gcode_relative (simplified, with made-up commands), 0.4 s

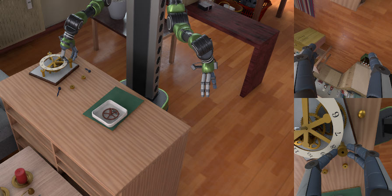R 481 -202 883, -2 0 -100, -96 28 2, 22, tips 0 -21 146, 12 17 147, -12 18 147. L 532 685 1057, 33 34 -88, -94 6 -33, 126, tips 0 75 145, 12 -74 147, -12 -74 147. Base. Camera 1761 930 2073, -67 -32 -67, -46 89 4

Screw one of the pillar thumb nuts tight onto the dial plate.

T1 G91 G1 X-0.4 Y0.4 Z-0.2 A-0.2 B0.0 C2.3 S1.7
T1 M100 (thumb) 0.0 18.0 -7.3
T1 M100 (index) 0.0 -12.5 -5.4
T1 M100 (middle) 0.0 -13.7 -4.8
